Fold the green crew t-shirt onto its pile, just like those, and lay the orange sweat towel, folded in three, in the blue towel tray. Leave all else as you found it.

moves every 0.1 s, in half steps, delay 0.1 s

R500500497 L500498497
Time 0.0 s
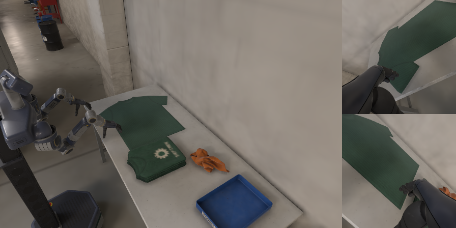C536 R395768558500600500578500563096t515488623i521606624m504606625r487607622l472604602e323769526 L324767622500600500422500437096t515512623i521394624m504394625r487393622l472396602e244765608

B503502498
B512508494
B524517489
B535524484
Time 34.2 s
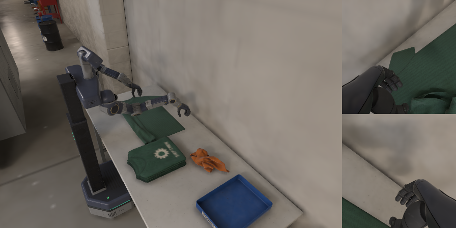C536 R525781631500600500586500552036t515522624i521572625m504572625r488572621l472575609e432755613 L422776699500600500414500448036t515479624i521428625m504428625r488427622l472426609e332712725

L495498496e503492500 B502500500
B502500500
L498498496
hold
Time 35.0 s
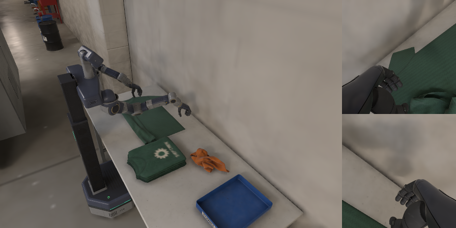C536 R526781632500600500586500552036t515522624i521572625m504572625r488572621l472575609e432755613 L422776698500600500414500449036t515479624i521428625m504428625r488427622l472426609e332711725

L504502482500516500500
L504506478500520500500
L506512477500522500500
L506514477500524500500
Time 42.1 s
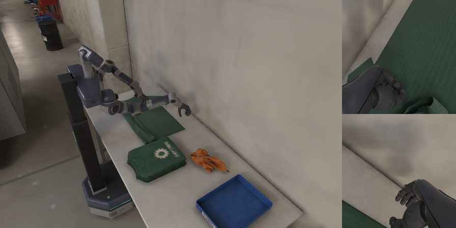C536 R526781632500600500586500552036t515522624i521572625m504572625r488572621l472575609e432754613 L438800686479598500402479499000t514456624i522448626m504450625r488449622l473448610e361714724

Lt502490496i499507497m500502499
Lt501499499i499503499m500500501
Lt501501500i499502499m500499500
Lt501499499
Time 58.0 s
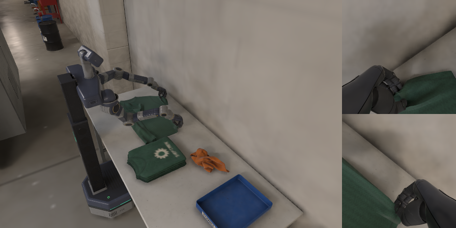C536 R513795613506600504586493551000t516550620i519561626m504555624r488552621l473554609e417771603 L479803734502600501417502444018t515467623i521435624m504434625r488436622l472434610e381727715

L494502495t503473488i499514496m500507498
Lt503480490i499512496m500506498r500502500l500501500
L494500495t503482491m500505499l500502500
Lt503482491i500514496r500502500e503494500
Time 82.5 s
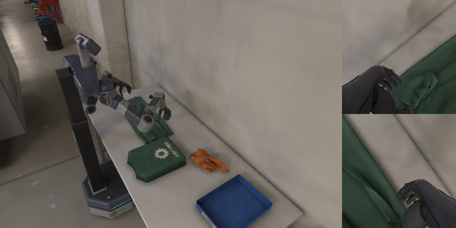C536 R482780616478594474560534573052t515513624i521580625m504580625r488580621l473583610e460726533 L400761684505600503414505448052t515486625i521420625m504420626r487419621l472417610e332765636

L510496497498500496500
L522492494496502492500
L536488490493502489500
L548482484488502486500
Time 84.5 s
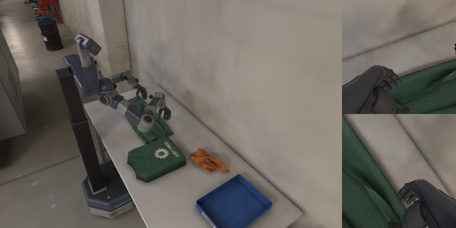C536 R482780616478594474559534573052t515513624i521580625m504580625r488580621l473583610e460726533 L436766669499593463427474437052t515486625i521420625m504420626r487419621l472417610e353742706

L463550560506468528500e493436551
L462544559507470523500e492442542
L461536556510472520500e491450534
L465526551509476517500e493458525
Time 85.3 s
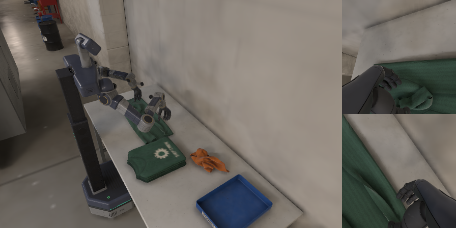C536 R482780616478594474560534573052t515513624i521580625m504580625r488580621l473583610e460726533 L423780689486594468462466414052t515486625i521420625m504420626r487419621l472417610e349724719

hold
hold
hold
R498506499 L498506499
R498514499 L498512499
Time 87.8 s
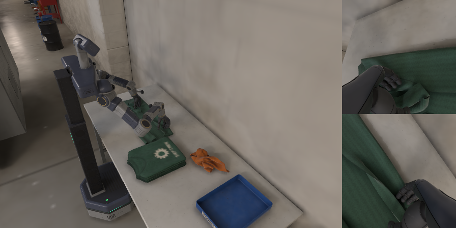C536 R478798606478594473559534573052t515513624i521580625m504580625r488580621l473583610e451734522 L419796680486594469462466414052t515486625i521420625m504420626r487419621l472417610e344730703

B488490500
R506504512
hold
hold
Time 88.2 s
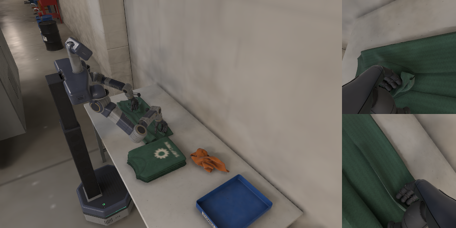C536 R476799601478594474559534573052t515513624i521580625m504580625r488580621l473583610e450734520 L418797674486594469462466414052t515486625i521420625m504420626r487419621l472417610e342730699

hold
hold
hold
hold
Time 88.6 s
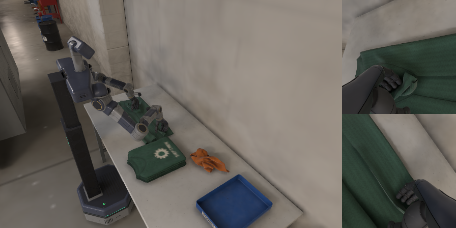C536 R476798600479594474560534573052t515513624i521580625m504580625r488580621l473583610e450733519 L417796673486594469462466414052t515486625i521420625m504420626r487419621l472417610e342730699

hold
hold
hold
hold
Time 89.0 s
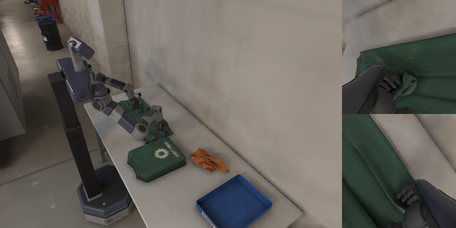C536 R476798601478594474559534573052t515513624i521580625m504580625r488580621l473583610e450733519 L417796674486594469462466414052t515486625i521420625m504420626r487419621l472417610e342730699

hold
hold
hold
hold
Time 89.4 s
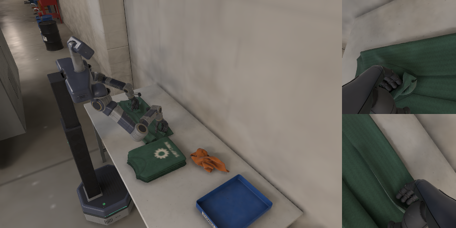C536 R476798600478594474559534573052t515513624i521580625m504580625r488580621l473583610e450733519 L417796674486594469462466414052t515486625i521420625m504420626r487419621l472417610e342730699

B493495499
B481487498
B472480498
B470478498
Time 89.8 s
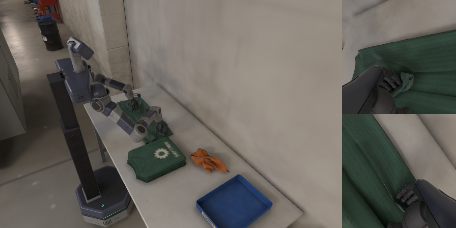C536 R472798590478594474560534572052t515513624i521580625m504580625r488580621l473583610e446733511 L413796664486594469461466414052t515486625i521420625m504420626r487419621l472417610e339730692

B476483498
hold
hold
hold
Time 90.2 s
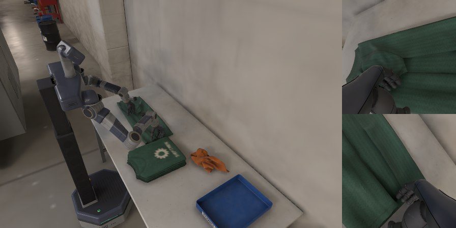C536 R469798584478594474560533573052t515513624i521580625m504580625r488580621l473583610e443733504 L411796657486594469461466414052t515486625i521420625m504420626r487419621l472417610e337730685

hold
hold
hold
hold
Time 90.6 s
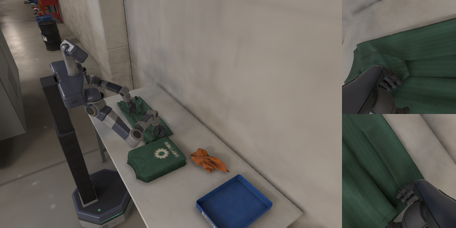C536 R470798585478594474560534572052t515513624i521580625m504580625r488580621l473583610e443733504 L411796658486594469461466414052t515486625i521420625m504420626r487419621l472417610e337730685

hold
hold
hold
hold
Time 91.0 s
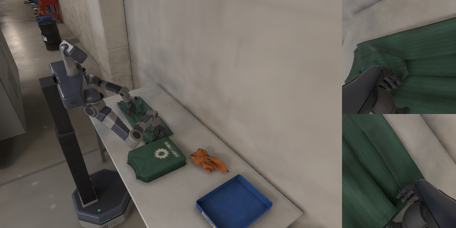C536 R470799585478594474560534572052t515513624i521580625m504580625r488580621l473583610e443733504 L412796659486594469461466414052t515486625i521420625m504420626r487419621l472417610e337730685

R497490498502498497500 L493494487504504498500
R498482496505498497500 L490492474505508497500
R501476498507496495500 L489490466508510496500
R504472501508496493500 L490486464509514495500
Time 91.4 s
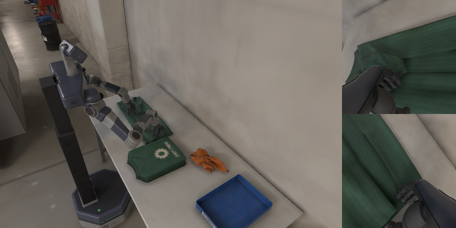C536 R470795585482596477559529575052t515513624i521580625m504580625r488580621l473583610e442733502 L410795654486596474455471416052t515486625i521420625m504420626r487419621l472417610e337730685

R506472505509496492500 L494482465509518495500
R508472506509496492500 L499480469509520495500
R514472508508496493500 L502478471508520493500
R519474512509496495500 L504476472508520493500
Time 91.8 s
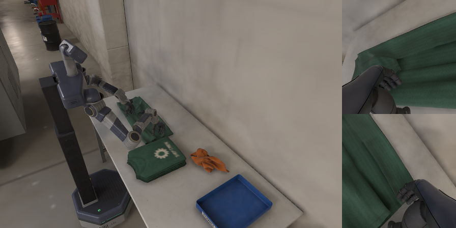C536 R474789587488598483558521578052t515513624i521580625m504580625r488580621l473583610e442732500 L410790647488598483442479422052t515486625i521420625m504420626r487419621l472417610e340729685

R523476516509496495500 L504472475508522493500e519482508
R525478520508496493500 L504472478508522493500e518480509
R527482521508496493500 L505472481508520493500e515484507
R528486519507496495500 L504474482507516495500e512488504
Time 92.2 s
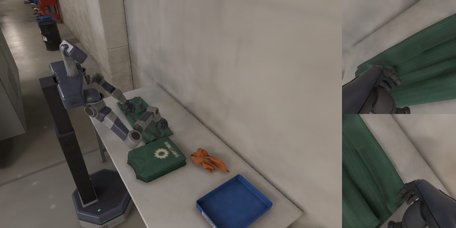C536 R479785591492599488557514581052t515513624i521580625m504580625r488580621l473583610e444731501 L412785643490599490430486430052t515486625i521420625m504420626r487419621l472417610e343726687

R522490517505496497500 L501476488504512495500e509486505
R517494514505498497500 L502482494504510495500e506486505
R509496507 L501490496e503494502
Le501500498
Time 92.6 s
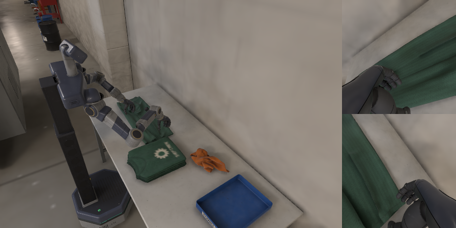C536 R483784594494599491556511582052t515513624i521580625m504580625r488580621l473583610e445730503 L413781642492599493425490435052t515486625i521420625m504420626r487419621l472417610e345723688

L498498499500500500500
hold
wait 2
R497498498
hold
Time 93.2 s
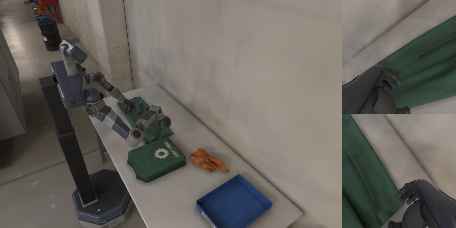C536 R483784594494599491556510582052t515513624i521580625m504580625r488580621l473583610e445730503 L413781642492599493425490435052t515486625i521420625m504420626r487419621l472417610e345723687

R497500498
hold
hold
hold
R500498500500496500500 L503500490500506500500
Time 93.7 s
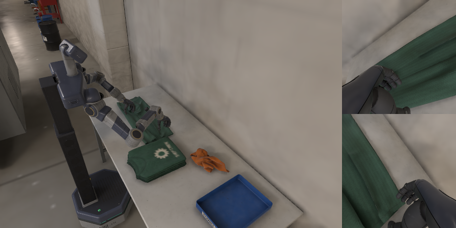C536 R483784594494599491556510582052t515513624i521580625m504580625r488580621l473583610e445730503 L413781642492599493425490435052t515486625i521420625m504420626r487419621l472417610e345723687

R500498503501494498500 L510500477501514498500
R503498505501490498500 L519500466500520497500
R505500504503488500500 L523500457500524497500
R506500505503486500500 L525498451500528497500e539494492
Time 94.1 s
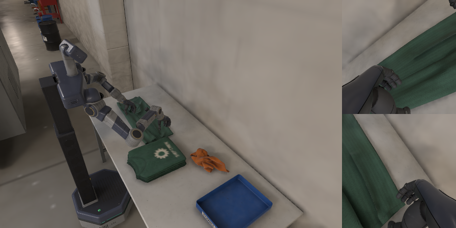C536 R484784595495600492550509586052t515513624i521580625m504580625r488580621l473583610e445730504 L417781635493600494416491446052t515486625i521420625m504420626r487419621l472417610e350724686

R506500505504484498500 L527498450501532496500e539492492
R508498506504484498500 L528500451501532496500e539494490
R508498506504486498500 L529500449501530496500e540494488
R505500507504486498500 L528500448501530496500
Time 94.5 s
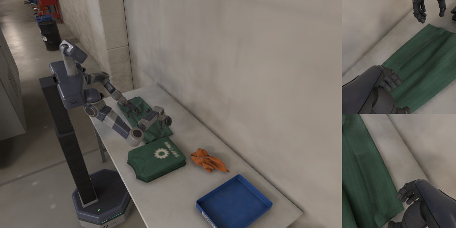C536 R486784597497600494539507592052t515513624i521580625m504580625r488580621l473583610e446729504 L423781624494600497406493467052t515486625i521420625m504420626r487419621l472417610e359722684

R505500507503484500500 L527500450501532496500
R506502505503484500500e510492510 L525500451500532497500
R506500505504484498500 L527500453500532497500
R505502507504484498500 L528500451501532496500e537488486
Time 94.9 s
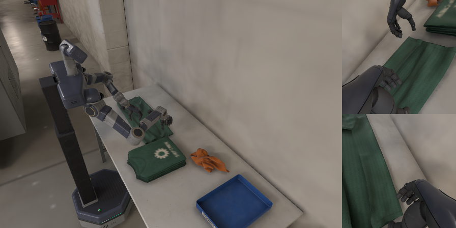C536 R488784598498600496530505595052t515513624i521580625m504580625r488580621l473583610e447728506 L429782615495600498401495488052t515486625i521420625m504420626r487419621l472417610e367721680

R505502507503484500500 L528500451499530494500e535488484
R505502507503484500500 L527500453498530496500e534488483
R507502508502484497500 L527500453500530497500e535488482
R507504508502486497500 L527500453501532496500e533488480
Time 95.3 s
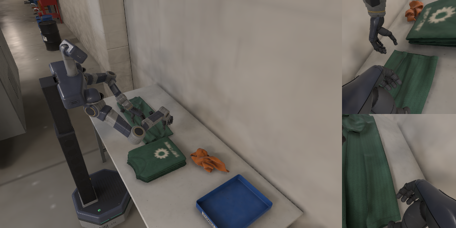C536 R489785599499600498517502598052t515513624i521580625m504580625r488580621l473583610e448729509 L436782604497600499401497512052t515486625i521420625m504420626r487419621l472417610e375718676

R505504507503486500500 L524502453499532494500e532488479
R505506507503484500500 L526506454500532497500
R505508507501484498500 L526510454500532497500
R504516508500484500500 L526522454498530499500
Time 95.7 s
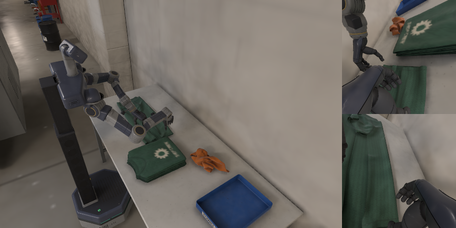C536 R492787601500600500506500600052t515513624i521580625m504580625r488580621l473583610e449729512 L442783594500600500407499536052t515486625i521420625m504420626r487419621l472417610e383715671

R504526508500484500500 L525534456500530500500
R505528509500486500500 L524540460500528500500e532498462
R505528507500488500500 L523540464498526499500e530498462
R502522504500490500500 L517534472498520499500e523502467
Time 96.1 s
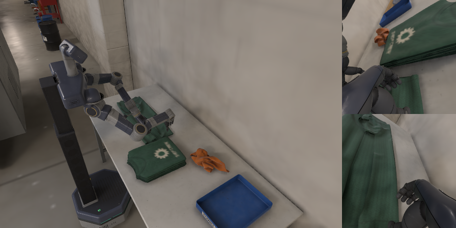C536 R493793603500600500493500600052t515513624i521580625m504580625r488580621l473583610e449731519 L449792583499600500418499557052t515486625i521420625m504420626r487419621l472417610e390715663

R499516504500492500500 L510526480498514499500e517502475
R498508503 L504512488500508497500
hold
hold
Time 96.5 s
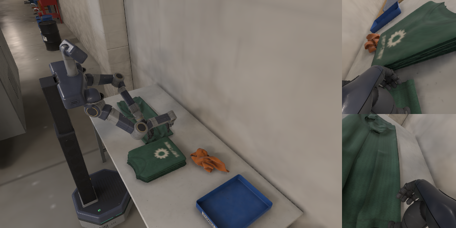C536 R494796604499600500490500599052t515513624i521580625m504580625r488580621l473583610e449731521 L451796580500600500422500563052t515486625i521420625m504420626r487419621l472417610e393715659

hold
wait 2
L494500501
L493500499
hold
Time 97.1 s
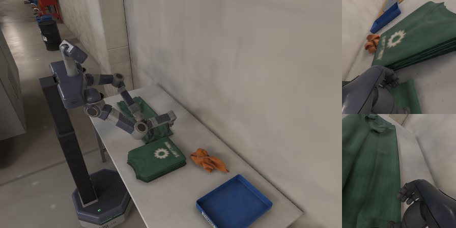C536 R494796603500600500490500599052t515513624i521580625m504580625r488580621l473583610e449731521 L451796580500600500422500563052t515486625i521420625m504420626r487419621l472417610e392715659

hold
hold
R497502500 L497502500
R499504502 L497506500
R497508500 L498510499
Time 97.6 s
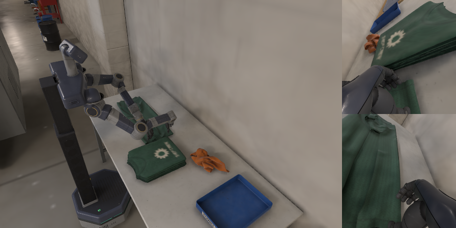C536 R494796604500600500490500599052t515513624i521580625m504580625r488580621l473583610e449731521 L450797580500600500422500563052t515486625i521420625m504420626r487419621l472417610e392716659

R497512500501500498500 L498512499
R497516500 L497516498498500499500
R497514500 L497516498
R497514500 L497514498
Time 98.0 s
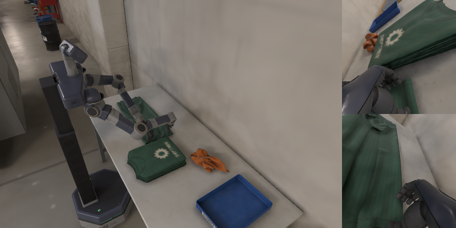C536 R494800604500600501490500599052t515513624i521580625m504580625r488580621l473583610e448733522 L450800580501600500422501563052t515486625i521420625m504420626r487419621l472417610e392718658

R497514500 L498512499
R497510500 L498510499
R497506500 L497508500
R497504500500500500500
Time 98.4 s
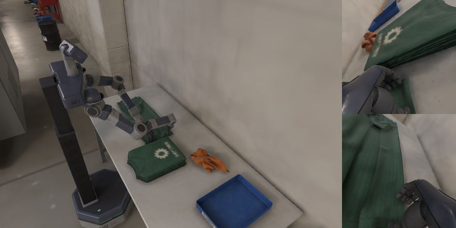C536 R494802604500600501490499599052t515513624i521580625m504580625r488580621l473583610e448734523 L451802579501600500422501563051t515487625i521420625m504420626r487419621l472417610e392720657

hold
hold
R497504500 L497506500500500500500m501499500
Rt500501500r500497500l500498500 Lt500499500m501500500r500503500l500502500
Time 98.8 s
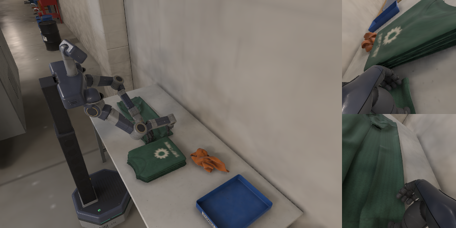C536 R494802604500600501490499599052t515513624i521580625m504580625r488580621l473583610e448734523 L451802579501600499422501563051t515487625i521420625m504420625r487419621l472417610e392720657

R497506500t500507500i499497500m500498500r500494500l500494500 L496506502t500494500i500502500m500501500r500506500l500506500
R496506502t501515499i499493500m500496500 L495506503t501487499i500506500m500503500
R498504503t502526495i499487499m500493499 Lt502477496i500511499m500506499
R498504503t503533490i500482497m501490498r500497500l500497500 L495506503t503469491i499517497m500510498r500503500l500503500
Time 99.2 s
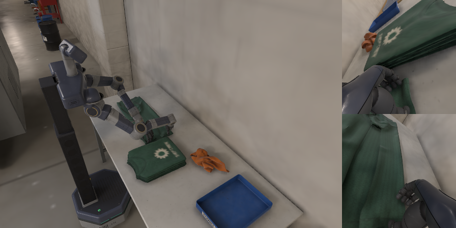C536 R494802604500600501490499599034t516526623i521574625m504576625r488575621l473577610e448734524 L450802579502600499422502563037t515476624i521425625m504423625r487425622l472423610e391720658

R498504503t502523493i500485497m501491499r500494500l500494500 L492506504t502475492i499516497m500510498r500505500l500505500
R498502503t500507499i500492499m500493500r500492500l500492500 L492504504t501489497i500510498m500508499r500507500l500507500
Rt499495503i500498500r500492500l500492500 L492502504t499503502i500503500r500508500l500507500
R496502502t499494503r500494500 Lt499507504i500500501m500502501l500506500
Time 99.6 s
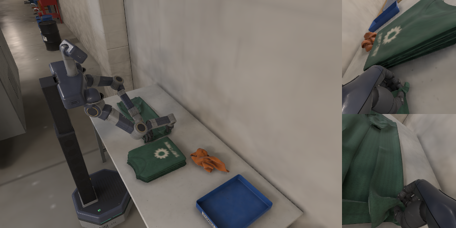C536 R494803605500600501490499599007t517543619i521563624m504567624r488568621l473570610e448734525 L450803580501600499422502563005t517455618i520438623m504433623r487431622l472429610e391721658

R498502503t499492503i500501501m500500501r500498500l500498500 L493502502t499509504i500498501m500500502r500502500l500502500
R498502503t499490503i500503501r500502500l500501500 Lt499515505i501495502m500499502r500498500l500498499
R498502503t499488504i500505502m500502502r500503500l500503500 L493504505t499513503i501495502
R498502503t500492502m500502501r499500500l500500499 L493504505t499507502i501498502m500501501r500501500l501500500
